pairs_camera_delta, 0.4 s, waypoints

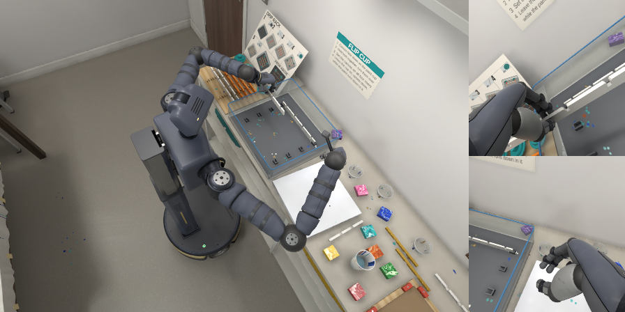R 394 -1 1218, -28 13 95, 91 -28 30, 18, tips 15 30 124, 23 63 126, 6 63 126, -10 40 66, -21 39 60. L 180 -337 1470, 14 43 89, -87 48 -10, 2, tips 15 -38 124, 23 -55 125, 6 -56 125, -10 -42 56, -22 -42 51. Base. Camera 1274, 0 -50 -87

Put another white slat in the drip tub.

R: position x=+0 y=+0 z=+0 grip=+1 thumb thumb_x=+0 thumb_y=+0 thumb_z=+0 index index_x=+0 index_y=+0 index_z=+0 middle middle_x=+0 middle_y=+0 middle_z=+0 ring ring_x=+0 ring_y=+0 ring_z=+0 little little_x=+0 little_y=+0 little_z=+0 | L: position x=+74 y=+75 z=-31 rotation rx=-0.9 ry=-1.5 rz=+1.2 grip=-2 thumb thumb_x=+1 thumb_y=-10 thumb_z=-4 index index_x=-1 index_y=+7 index_z=-3 middle middle_x=+0 middle_y=+4 middle_z=-2 ring ring_x=+0 ring_y=+0 ring_z=+0 little little_x=+1 little_y=+1 little_z=+1 | base forward=+0 left=+0 turn_left=+0.0
